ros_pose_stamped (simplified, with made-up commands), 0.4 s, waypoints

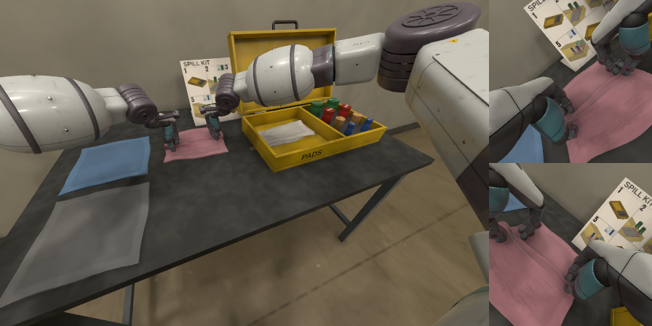R 901 -152 21, 0 0 -100, 98 18 0, 0, tips 23 48 152, 29 68 153, 7 61 154. L 895 31 22, -1 0 -100, -97 23 1, 30, tips 22 -36 152, 29 -84 154, 6 -89 154. Base. Head -22 42. Camera 255 -31 434, 69 -28 -67, -37 -93 0
right_pose: {position: {x: 0.9007, y: -0.1523, z: 0.0211}, orientation: {x: 0.640, y: 0.768, z: 0.000, w: 0.002}}
right_gripper: {position: 0.0000}
right_thumb: {thumb_x: 0.0226, thumb_y: 0.0479, thumb_z: 0.1517}
right_index: {index_x: 0.0287, index_y: 0.0676, index_z: 0.1527}
right_middle: {middle_x: 0.0065, middle_y: 0.0613, middle_z: 0.1541}
left_pose: {position: {x: 0.8953, y: 0.0306, z: 0.0219}, orientation: {x: 0.620, y: -0.785, z: -0.002, w: 0.002}}
left_gripper: {position: 0.0297}
left_thumb: {thumb_x: 0.0218, thumb_y: -0.0363, thumb_z: 0.1517}
left_index: {index_x: 0.0295, index_y: -0.0837, index_z: 0.1538}
left_middle: {middle_x: 0.0060, middle_y: -0.0891, middle_z: 0.1540}
base: {forward: 0.0000, left: 0.0000, turn_left: 0.000}
head: {pan: -0.384, tilt: 0.734}

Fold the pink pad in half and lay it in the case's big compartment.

right_pose: {position: {x: 0.9008, y: -0.1524, z: 0.0163}, orientation: {x: 0.640, y: 0.768, z: -0.001, w: 0.001}}
right_thumb: {thumb_x: 0.0251, thumb_y: 0.0767, thumb_z: 0.1392}
right_index: {index_x: 0.0288, index_y: 0.0512, index_z: 0.1455}
right_middle: {middle_x: 0.0070, middle_y: 0.0498, middle_z: 0.1483}
left_pose: {position: {x: 0.8953, y: 0.0305, z: 0.0221}, orientation: {x: 0.620, y: -0.785, z: 0.002, w: 0.000}}
left_gripper: {position: 0.0337}
left_thumb: {thumb_x: 0.0217, thumb_y: -0.0314, thumb_z: 0.1526}
left_index: {index_x: 0.0294, index_y: -0.0849, index_z: 0.1547}
left_middle: {middle_x: 0.0060, middle_y: -0.0858, middle_z: 0.1533}
base: {forward: 0.0000, left: -0.0001, turn_left: 0.000}
head: {pan: -0.382, tilt: 0.734}
